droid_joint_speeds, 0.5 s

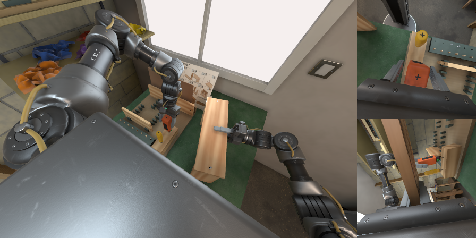R joints 39 15 -43 76 -71 31 109, 446 49 257, -33 95 0, 0 0 -100, 15. L joints 99 41 -124 118 -66 13 -16, 371 294 206, -33 -3 -94, -2 100 -2, 66. Torso joints 876. Base. Head 34 55. Camera 110 40 761, 47 32 -82, 56 -83 0

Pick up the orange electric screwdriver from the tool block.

[0.00, 0.00, 0.00, 0.00, 0.00, 0.00, 0.00, 1.00, -0.07, -0.02, -0.01, -0.05, 0.03, -0.05, -0.03, 0.40, 0.000, 0.000, 0.000, 0.000, 0.00, 0.00]
